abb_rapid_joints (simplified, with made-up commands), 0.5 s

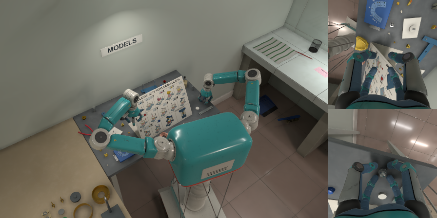R joints 95 58 -98 101 99 -69 -107, 476 -232 12, 0 0 -100, -97 26 0, 32, tips 0 -23 123, 23 0 123, 0 23 123, -23 0 123. L joints 98 97 -70 128 -63 95 132, 327 345 200, 0 0 -100, 21 98 0, 40, tips 0 27 123, 27 0 123, 0 -27 123, -27 0 123. Torso joints 371. Base. Camera -648 523 1474, 60 -23 -77, -34 -94 2
T_ROB_R: MoveAbsJ [95.1,58.3,-97.8,100.6,99.5,-68.6,-106.9], v10, fine, tool0;
T_ROB_R: g_MoveTo 32.2;
T_ROB_R: Set_thumb [0.0,-22.7,122.8];
T_ROB_R: Set_index [23.5,0.0,122.9];
T_ROB_R: Set_middle [0.0,22.9,122.7];
T_ROB_R: Set_ring [-22.6,0.0,122.7];
T_ROB_L: MoveAbsJ [97.6,97.4,-69.6,127.8,-63.0,95.4,131.7], v10, fine, tool0;
T_ROB_L: g_MoveTo 40.3;
T_ROB_L: Set_thumb [0.0,26.7,123.3];
T_ROB_L: Set_index [26.8,0.0,123.0];
T_ROB_L: Set_middle [0.0,-27.0,123.2];
T_ROB_L: Set_ring [-27.2,0.0,123.4];
Set_torso [371.2];
Set_base [0.0,0.0,0.0];

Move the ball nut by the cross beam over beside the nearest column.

T_ROB_R: MoveAbsJ [94.7,58.1,-98.0,100.5,99.4,-68.3,-107.0], v10, fine, tool0;
T_ROB_R: g_MoveTo 16.5;
T_ROB_R: Set_thumb [0.0,-15.1,123.5];
T_ROB_R: Set_index [16.2,0.0,123.4];
T_ROB_R: Set_middle [0.0,15.6,123.4];
T_ROB_R: Set_ring [-15.4,0.0,123.5];
T_ROB_L: MoveAbsJ [97.6,97.3,-69.6,127.7,-63.0,95.5,131.7], v10, fine, tool0;
T_ROB_L: g_MoveTo 40.5;
T_ROB_L: Set_thumb [0.0,26.6,123.3];
T_ROB_L: Set_index [26.9,0.0,122.6];
T_ROB_L: Set_middle [0.0,-26.9,123.3];
T_ROB_L: Set_ring [-27.9,0.0,123.1];
